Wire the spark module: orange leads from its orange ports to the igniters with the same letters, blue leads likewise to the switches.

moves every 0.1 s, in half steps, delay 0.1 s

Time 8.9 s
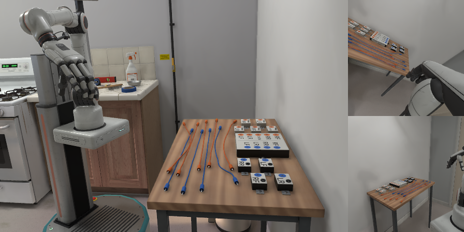C516 R405554512500600500587500450136t521485675i530648677m506649678r482650673l460647646e378489627

hold
Ri499500500m500498500
Ri497500500m500473498r500485502l500497502
Ri494500500m501437479r501441491l502469509
Ri493500499m502423446r502416458l509424494
Rm503444439r503429424l510414454
Rm502477456r501468434l507445436
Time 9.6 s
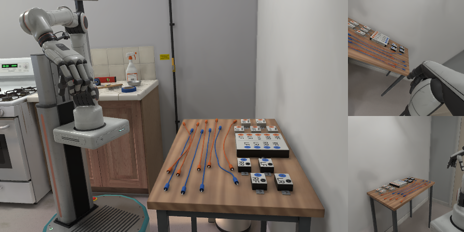C516 R405554512500600500586500450100t521484675i523644678m508567628r484562630l468570638e378489627

Rm501495483r501494465l501486451
Rm500499491l501501481
Rt500503501i502506498m500500494r501500497l501501492
Rt502506501i507506499
Rt504520504i507489503
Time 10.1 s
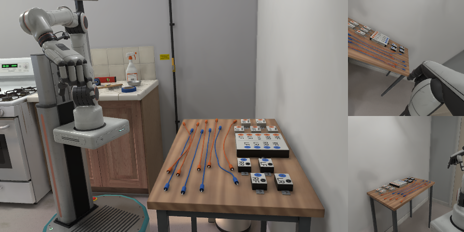C516 R405554512500600500586500450095t522487676i525644678m509562606r486557594l470555587e378489627

Rt504533505i506486504
Rt503531503i505486503
Rt503530501i503486502
Rt503524499i501486502
Rt502519498i499486501
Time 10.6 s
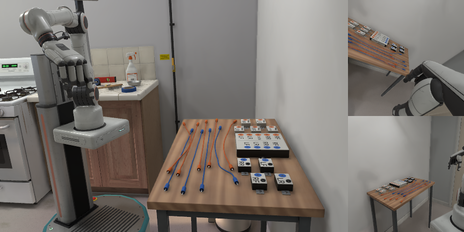C516 R405554512500600500587500450039t528531680i532620683m509562606r486557594l470555586e378489627

Rt501512498i499486500
Rt501508498i500492500
Rt501506498i500502500
hold
Ri500505500
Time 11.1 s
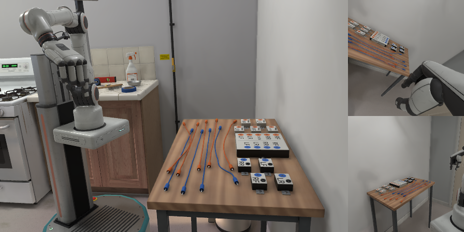C516 R405554512500600500587500450015t530547677i531605684m509562606r486557594l470555586e378489627

hold
B503498500
B509492500
B519484500
B528477500
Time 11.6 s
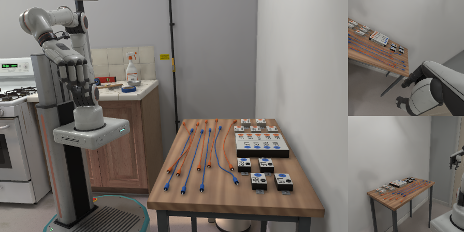C516 R407554508500600500586500450014t530547677i531603684m509562606r486557594l470555586e380489623

R502502495 B536470500
B542465500
B546462500
B548460500
B550459500
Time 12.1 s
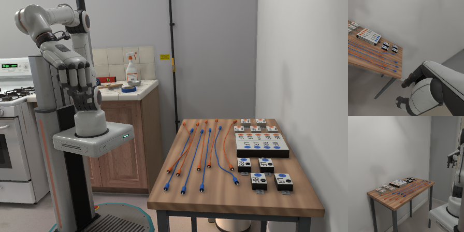C516 R417554479500600500586500450014t530547677i531603684m509562606r486557594l470555586e390489594

B548460500
B544463500
B540467499
B534472499
B526479500
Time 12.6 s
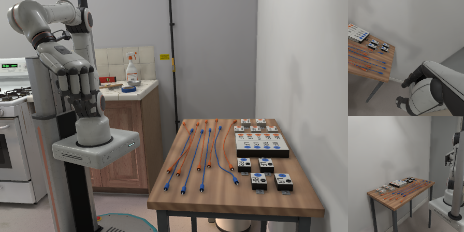C516 R428555450500600501586501450014t530547677i531603684m509562606r486557594l470555586e401489565

B516486501
B507494500
hold
R500498504
hold
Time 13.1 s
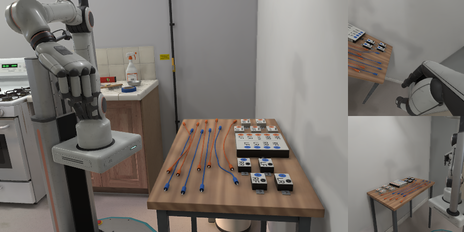C516 R430554445500600501586500450014t530547677i531603684m509562606r486557594l470555586e403489560

hold
R500490500501500502500t492504500i496494499l500500499
R499484503502502506500t492499500i492487496
R499510503509508516500
R499542503512512525500i496496497
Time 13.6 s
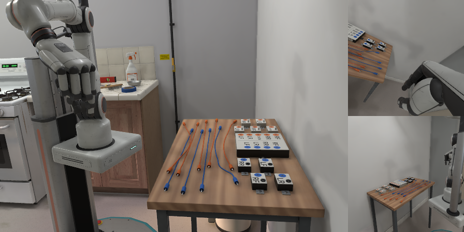C516 R429554446494600504585507447007t522547677i524590681m509562606r486557594l470555585e403489559

R497560499511514532500i499496498
R497562497507514534500i499497498
R498560494501514534500
R500556489497514536500
R507548484491510536500
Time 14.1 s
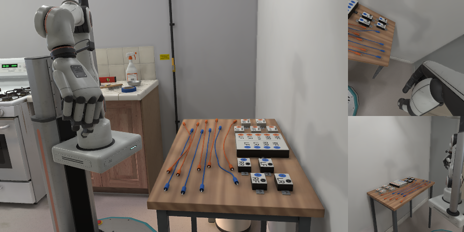C516 R427570444465593513570535438007t522546677i522586678m509562606r486557594l470555585e404489554

R513542480484508535500
R522536474478504530500
R531530470474500527500
R546524469471496524500
R560518467467492520500
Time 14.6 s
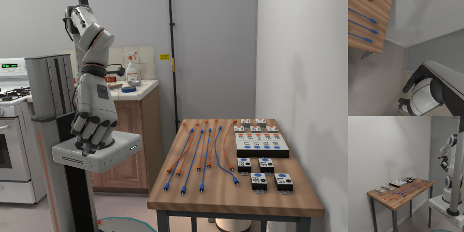C516 R432579436440580498556540428007t522546677i522586678m509562606r486557594l470555585e407489549

R574512470465486514500
R585510477465482510500
R597508483467478503500
R604508491470476499500
R604508502475474497500
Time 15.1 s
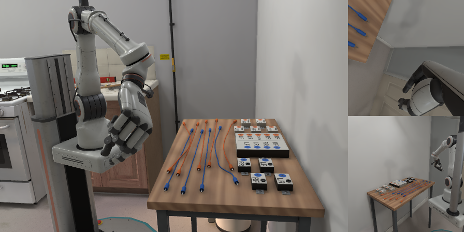C516 R457581427437569465565522427007t522546677i522586678m509562606r486557594l470555585e412490547

R605510510478472494500
R604510519482472492500
R601512526486472493500
R600514534488472492500
R597514539490472491500
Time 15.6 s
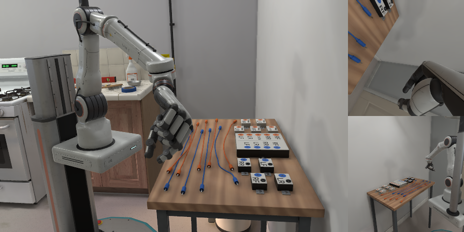C516 R486584431452564440582508443007t522546677i522586678m509562606r486557594l470555585e417491546

R594516547494472490500
R587518551496472491500
R585520557497472493500
R580522561499472492500
R577524568501472493500
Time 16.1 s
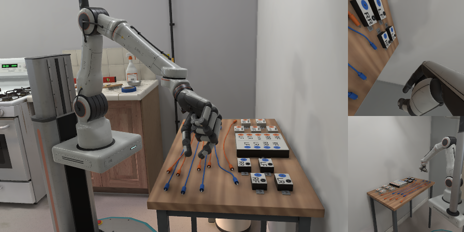C516 R513590445474564428594500466007t522546677i522586678m509562606r486557594l470555585e422492546

R571524571503474492500
R569522576504472494500
R564518580505472496500
R560512586507472497500
R555512588507474497500
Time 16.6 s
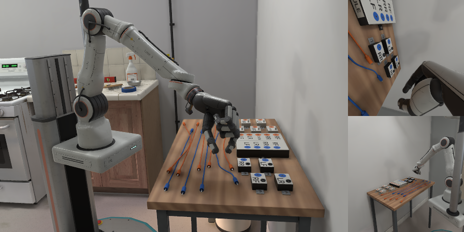C516 R533596466495567426599497490007t522546677i522586678m509562606r486557594l470555585e425492548

R546522587508474499500
R540538583511474500500
R529554568508480499500
R518566551506486500500
R509558529
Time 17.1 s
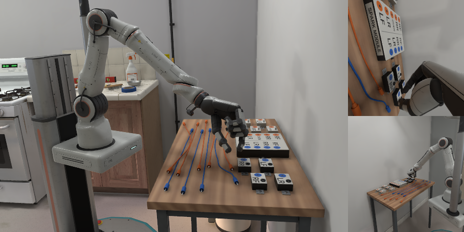C516 R544608486509571431600497510007t522546677i522586678m509562606r486557594l470555585e430493549

R501540508
R497522499
hold
hold
hold
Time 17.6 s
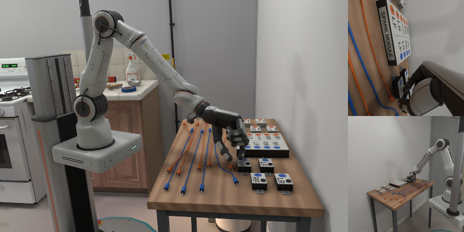C516 R545614487510572431599497510007t522546677i522586678m509562606r486557594l470555585e434495548

hold
hold
R496496500
hold
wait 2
R497482499
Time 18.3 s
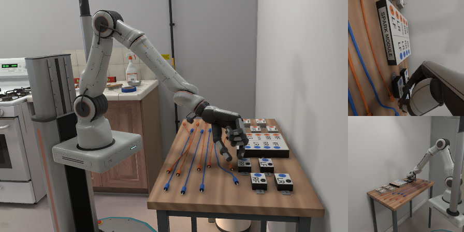C516 R545614487510572431599497510007t522546677i522586678m509562606r486557594l470555585e434495548

R495464504500498500500
R492450523497494499500
R485446543496488500500
R478454558493482499500
R476472563493482499500
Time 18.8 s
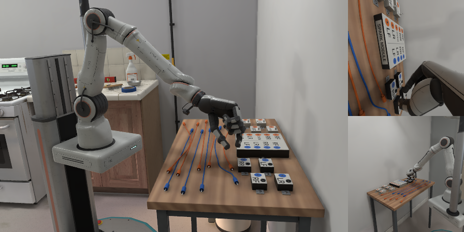C516 R542602495516569430598496519007t522546677i522586678m509562606r486557594l470555585e422491553

R478514554494484500500
R484548536496488500500
R492556518
R498542505
R497520499
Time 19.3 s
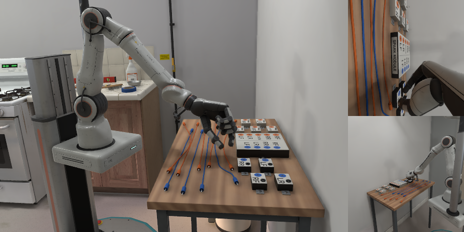C516 R540610504523567429596497528007t522546677i522586678m509562606r486557594l470555585e423491554

R497506499
hold
hold
R497514499t500498500i500502500
R498528501
R498536501
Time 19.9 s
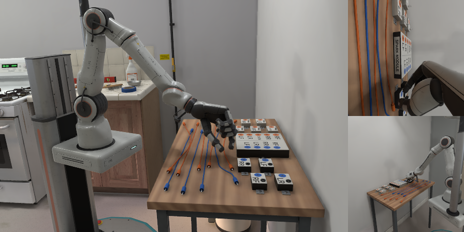C516 R540613504523567429596497528008t522546677i522587678m509562606r486557594l470555585e426492553

R498532501
R498528501i499501500
R498522501
R498514501
R496506500
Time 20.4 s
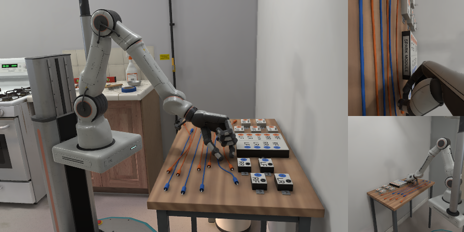C516 R540621504523567429596497528009t522545677i522588678m509562606r486557594l470555585e432494551

R488500498
R480498499i500501500
R476498499t500499500
R476498499
R478498498
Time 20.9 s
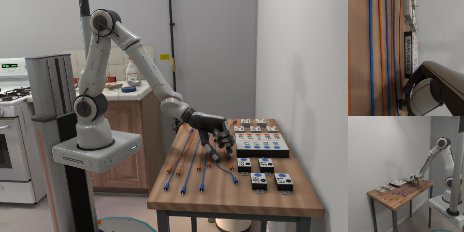C516 R536622504523567429596497528009t521545677i522588678m509562606r486557594l470555585e430493552

R478498500
R487490499
R494482496
R501478487498502501500
R506476476494506500500
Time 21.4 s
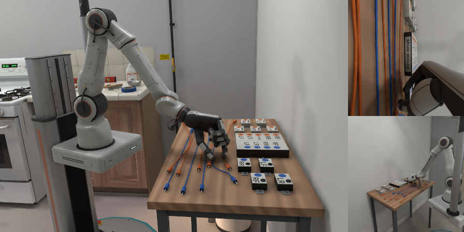C516 R533619504523567429596497528010t521544677i522588678m509562606r486557594l470555585e426492552

R512474461488512498500
R516474448485516495500
R516480448485516495500
R513486456486512497500
R507492475491508499500
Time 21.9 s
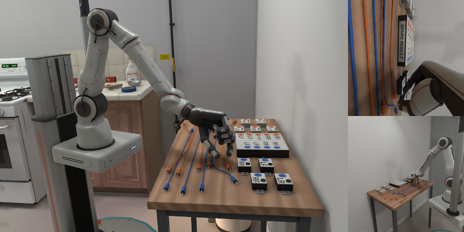C516 R536613492516558420598497517010t521544677i522588678m509562606r486557594l470555585e430493551

R501496491
hold
hold
hold
hold
hold
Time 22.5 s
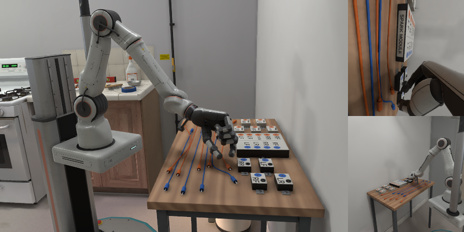C516 R537612489514556418599497515010t521544677i522588678m509562606r486557594l470555585e431494551

R501500502
Rm499500500
R498498501i500501501
hold
hold
Ri501500500
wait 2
R502524499499498498500
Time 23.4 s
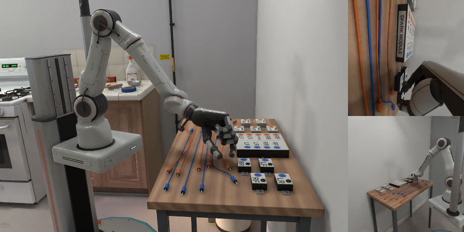C516 R537612490514556418599497515010t521544677i523588678m508562606r486557594l470555585e431494551

R504546499499496498500
R502544499
R500524500
R496512500
R493504499
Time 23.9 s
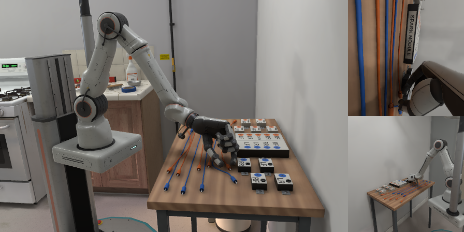C516 R538621490515556418599497516010t521544677i524588678m508562606r486557594l470555585e439497549

R493508499
R497512499
hold
R497504499i499501500
Rt501501500
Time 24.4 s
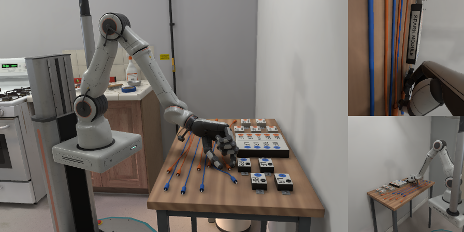C516 R537623490516555418599496516010t520544677i523588678m508562606r486557594l470555585e440497548

Ri498502500
Rt502503500i499498500
R499504498t502505500i500496500m501500499
R504504499t502505500i500495500
Rt502506500i500494500
R502504499t502506500i501495500
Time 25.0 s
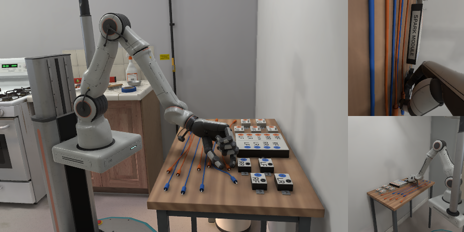C516 R538623490516555418599496516005t519548677i522584678m509562605r486557594l470555585e441498548

Rt502506500i501494500
Rt502506500i501493500
Rt502505498i501495498
Rt502512496i502488495m500500497r500501497l501501497
Rt503519493i503482492m500499495r500500496l501501496
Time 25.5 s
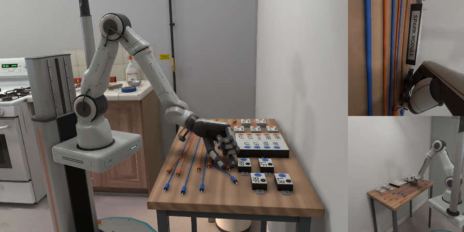C516 R539623490516555418599496516000t520551677i522581679m509562605r486557594l470555585e441498548

Rt503519493i504479492r500500496
Rt503518494m500500495r500500496l501501496
R494492500503502501500t503516494i503481493m500500496r500500496
R494474500504504500500t503515495i503482494m500500496r500501496l501501497
R500452500510510492500t502514496i502484495m500500496r500501496l500501497
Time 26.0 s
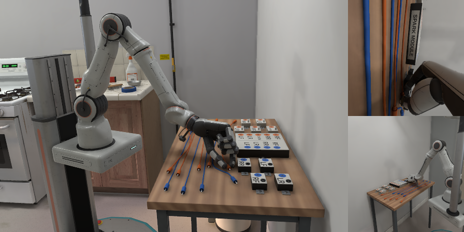C516 R538622490515556419599496516000t520553676i523580678m509562598r486557587l470557579e439497549

R506442504516516485500t502513496i502487495m500500496r500501496l500501497
R509438507519520482500t501508498i501492497m500500496r500501496l500501497
R513440510520522481500t502507498i501494498m500500496r500501497l500501497
R516442513520524481500t502508498i501493498m500501496l500501497
R517442515520524481500r499502498
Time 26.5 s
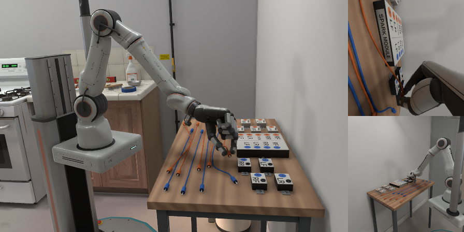C516 R541607492511567426598480497000t520552677i523580678m509562592r486559581l469559574e429493553

R520446518520522481500t501510497i501491497m500501498
R523450519520522479500t502511497i502490497r499502499
R529456523520524481500t502513496i502488496
R532462526519524482500t502514496i502487496r500501499
R536470531519522482500t502516495i502486495
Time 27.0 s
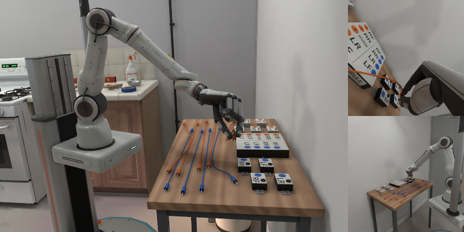C516 R548594498510578438589466470000t520552677i523579678m509564590r486561580l469559573e427492555

R537478533520522479500
R537484535520522479500
R540488536519522482500
R539492534519522482500
R539494534520522479500
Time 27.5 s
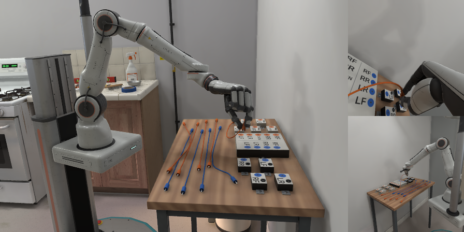C516 R559590508513586451573459445000t520552676i523579678m509564589r486561579l469559572e435495557

R537496535520522479500
R537498535520522481500
R537498535520522481500
R537496535520522479500
R537496535520522479500
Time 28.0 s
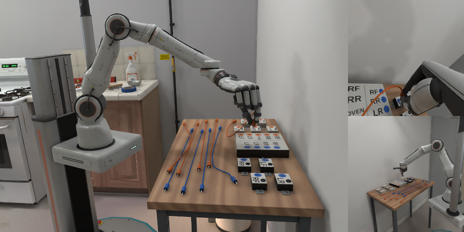C516 R571590518521591465550460424000t520552676i523579678m509564589r486561579l469559572e445499560

R537496535520522481500
R537498535520522481500
R536500535520520481500
R536502535520520479500
R537504535520522479500
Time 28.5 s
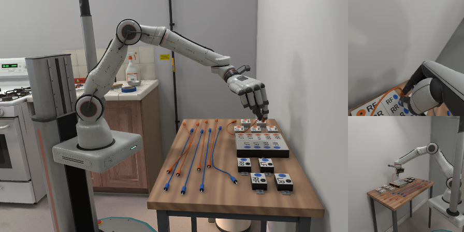C516 R583591529532592477525469408000t520552676i523579678m509564589r486561579l469559572e454505564

R536510535520522481500
R535514533520522481500
R532520532520522481500
R530528531522522480500
R525538525522522478500
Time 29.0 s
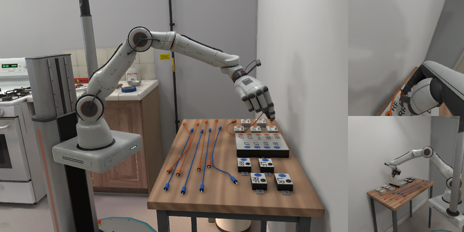C516 R594595539545588486499485401000t520552676i523579678m509564589r486561579l469559572e464514567

R518544519520520479500
R509544512516516485500
R501538504510510492500
R497522499505504496500
R497506499t502514496i502487496
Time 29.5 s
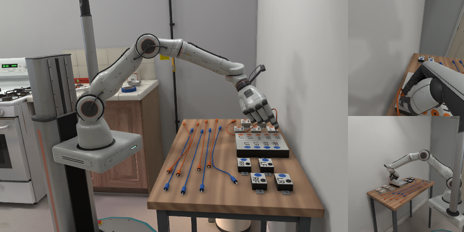C516 R598607543555583490483500401000t520552676i523579678m509564589r486561579l469559572e469519568

Rt503512496i502489496
Rt502508498i501493498m500500499
Rt502507498i501494498
Rm500500501
R495496498r500500501
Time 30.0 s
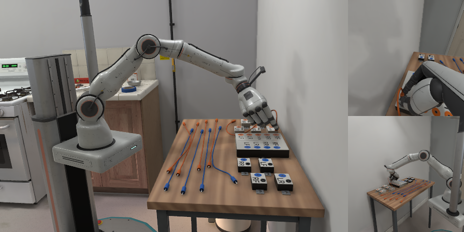C516 R598607543555583491483500401000t520552677i523580678m509564589r486561579l469559572e469519568

hold
hold
hold
R498504501494500500500t501508498i501492498
R497510503489500500500i501492497r499500499
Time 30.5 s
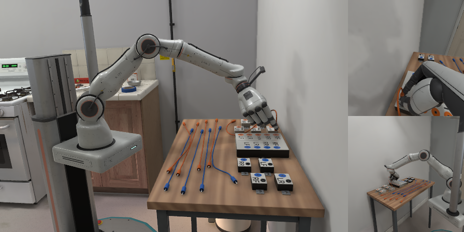C516 R598607543555583489483498401000t520552677i523580678m509564590r486561580l469559572e469519569

R497512503t502510497i502490496m500500499
R496508501t502509497i502492497r500501499
R497504499r500501499
R497504499i501492498
R497508499
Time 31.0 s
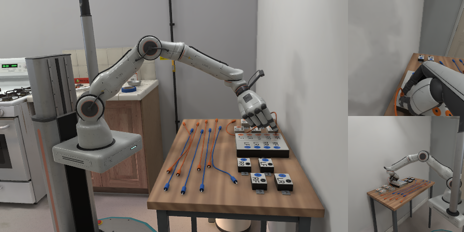C516 R598610543555583487483495402000t521552676i524580678m509564589r486561580l469559572e470520570

R496512500t501509498i501491497
Rt501511497i501489496
Rt501513496i502487495
R497508499t501516495i502486495
Rt501517494i502484494
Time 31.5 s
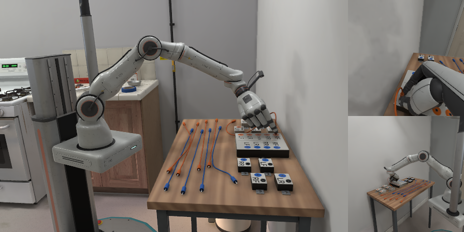C516 R598610543555582487483495402000t521552676i523579678m509564589r486561580l469559572e470520570

Rt502522492i503479492
R497508499t503530488i505471487
R497510499t504531488i506470487
R497512499
R497514499
